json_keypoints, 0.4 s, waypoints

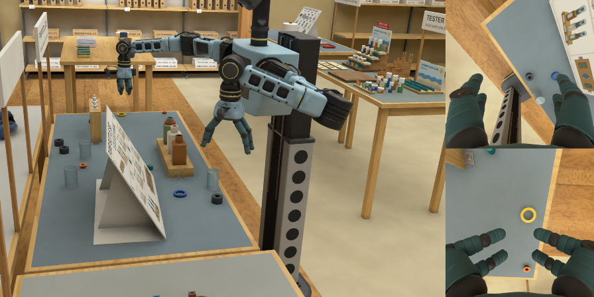R 457 -615 109, 2 0 -100, 0 -100 0, 36, tips 19 -26 110, 19 26 110, -19 26 110, -19 -26 110. L 297 410 229, 0 0 -100, 80 -59 0, 112, tips 19 66 131, 19 -66 131, -19 -66 131, -19 66 131. Base. Camera 752 1688 728, -30 -88 -35, -95 31 5
{"right": {"points": [454.0, -615.6, 229.1, 456.6, -587.4, 109.1, 456.8, -643.3, 109.1], "thumb": [18.6, -26.1, 110.5], "index": [18.6, 26.1, 110.5], "middle": [-18.6, 25.6, 109.9], "ring": [-18.6, -25.9, 110.5]}, "left": {"points": [297.1, 409.1, 348.5, 350.2, 370.4, 228.4, 244.3, 448.7, 228.6], "thumb": [18.6, 66.1, 131.0], "index": [18.6, -66.1, 131.1], "middle": [-18.6, -66.1, 131.1], "ring": [-18.6, 66.1, 131.0]}, "base": [0.0, 0.0, 0.000]}

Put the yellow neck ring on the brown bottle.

{"right": {"points": [453.3, -616.3, 229.2, 456.2, -588.1, 109.3, 456.1, -644.0, 109.1], "thumb": [18.6, -24.9, 109.1], "index": [18.6, 25.7, 110.0], "middle": [-18.6, 26.2, 109.9], "ring": [-18.6, -25.0, 109.2]}, "left": {"points": [296.0, 408.6, 349.0, 349.3, 370.0, 229.0, 243.4, 448.3, 229.0]}, "base": [49.5, 1.1, -0.064]}
